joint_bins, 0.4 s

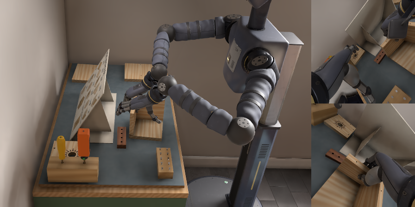R joints 79 9 -98 90 42 -79 93, 555 55 124, 0 1 -100, 100 -6 0, 11, tips 15 32 124, 21 58 125, 1 57 125, -13 56 121, -28 55 109. L joints 60 61 -59 112 65 -65 23, 538 240 209, 0 0 -100, -91 42 0, 96, tips 15 36 106, 22 -130 107, 4 -130 108, -12 -131 104, -31 -125 83. Torso joints 801. Base. Camera 641 1447 1093, -11 -83 -55, -99 8 8

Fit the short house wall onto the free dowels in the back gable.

125 127 127 125 125 130 128 1 128 128 128 128 128 128 128 128 128 128 128 128 128 128 128 128 128 128 128 128 128 128 255 128 128 128 128 128 128 128 128 128 128 128 128 128 128 128 128 128 128 128
